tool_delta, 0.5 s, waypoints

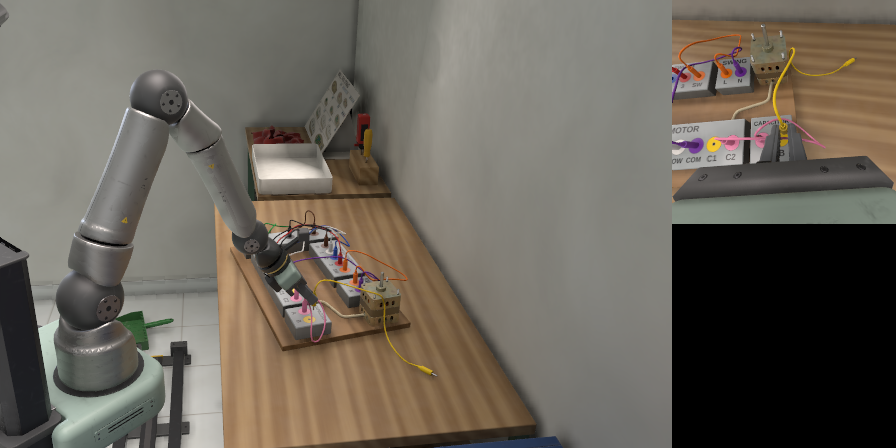R -17 825 1334, 59 78 23, 36 0 -93, 10. Base. Camera 1805, 2 43 90, 100 -5 0

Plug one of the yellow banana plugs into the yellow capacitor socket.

R484491507500500500490
